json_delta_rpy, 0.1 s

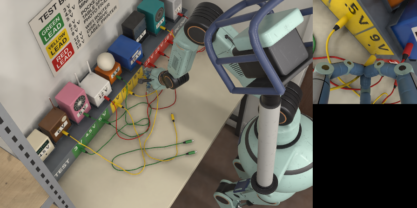R 530 2 67, 67 -15 -73, 17 -92 34, 1, tips 0 -9 133, 6 3 130, -8 6 133. Base. Camera -164 806 1541, 34 -41 -84, -83 -55 -7

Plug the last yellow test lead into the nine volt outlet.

{"arm": {"position": {"x": 3.7, "y": 0.7, "z": -10.1}, "rotation": {"roll": 0.0, "pitch": -0.3, "yaw": 0.5}, "grip": 0.00}}
